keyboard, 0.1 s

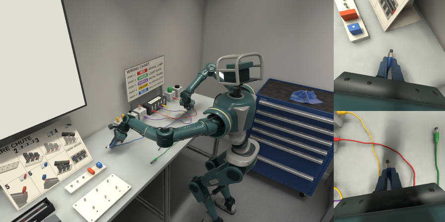R 178 857 1465, 21 83 51, 93 0 -37, 13. L -344 853 999, -57 80 -17, -30 -1 95, 13. Base. Camera 1774, 0 52 86, 100 0 0

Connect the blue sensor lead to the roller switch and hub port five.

R> a3 r19 w2 q4 x13 L> d7 r18 w7 e3 x13
